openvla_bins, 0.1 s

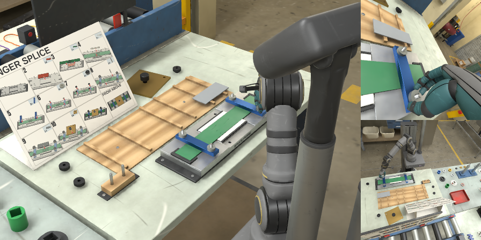R 246 -42 1598, 3 81 58, 4 -58 81, 22, tips 12 22 105, 20 56 105, 5 57 106. Base. Camera 953, -2 -81 -58

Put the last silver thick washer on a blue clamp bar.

128 127 128 128 128 128 87 128 125 128 128 129 128 128 130 128 128 128 128
